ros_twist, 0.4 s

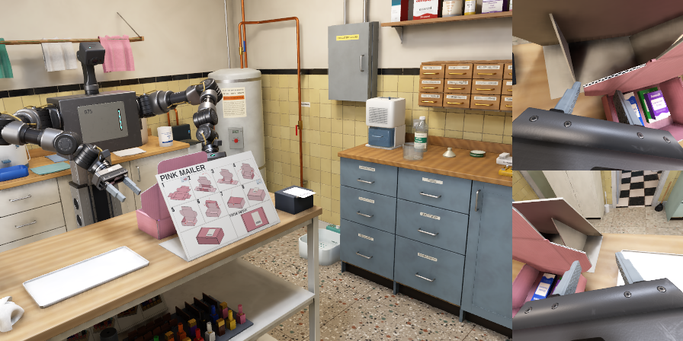R 721 -191 198, 77 29 -57, 35 -94 0, 63. L 732 169 151, 56 -26 -79, -42 -91 0, 60. Base. Camera 2012 -767 643, -72 64 -28, 68 73 -5

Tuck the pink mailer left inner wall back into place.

right_twist: {linear: {x: 0.007, y: 0.003, z: -0.004}, angular: {x: 0.00, y: 0.00, z: 0.00}}
right_gripper: {position: 0.023}
left_twist: {linear: {x: 0.000, y: 0.000, z: 0.000}, angular: {x: 0.00, y: 0.00, z: 0.00}}
left_gripper: {position: 0.060}
cmd_vel: {linear: {x: 0.000, y: 0.000}, angular: {z: 0.000}}
